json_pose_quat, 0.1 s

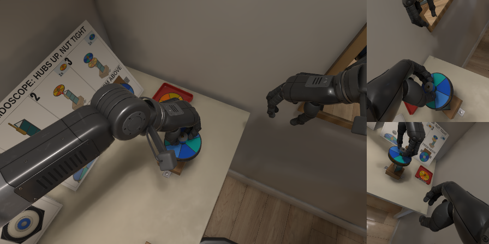R 416 -267 242, 0 0 -100, 83 55 0, 33, tips 15 23 124, 23 71 126, 6 70 125, -10 40 66, -22 39 60. L 473 -33 203, 0 0 -100, -23 97 0, 22, tips 15 -27 125, 24 -64 126, 6 -65 125, -10 -40 66, -21 -39 60. Base. Camera 256 49 691, 46 -18 -87, -37 -93 -1
{"right": {"position": [0.416, -0.267, 0.242], "rotation": [0.001, -0.472, -0.882, 0.000], "gripper": 0.033, "thumb": [0.015, 0.023, 0.124], "index": [0.023, 0.071, 0.126], "middle": [0.006, 0.070, 0.125], "ring": [-0.010, 0.040, 0.066], "little": [-0.022, 0.039, 0.060]}, "left": {"position": [0.473, -0.033, 0.203], "rotation": [0.002, 0.118, -0.993, 0.002], "gripper": 0.022, "thumb": [0.015, -0.027, 0.125], "index": [0.024, -0.064, 0.126], "middle": [0.006, -0.065, 0.125], "ring": [-0.010, -0.040, 0.066], "little": [-0.021, -0.039, 0.060]}, "base": [0.000, 0.000, 0.000]}

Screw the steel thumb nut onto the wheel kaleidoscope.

{"right": {"index": [0.023, 0.072, 0.126]}, "left": {"position": [0.474, -0.033, 0.203], "rotation": [-0.001, 0.113, -0.994, -0.002], "gripper": 0.005, "thumb": [0.015, -0.027, 0.124], "index": [0.024, -0.058, 0.126], "middle": [0.006, -0.060, 0.125], "ring": [-0.010, -0.040, 0.065]}}
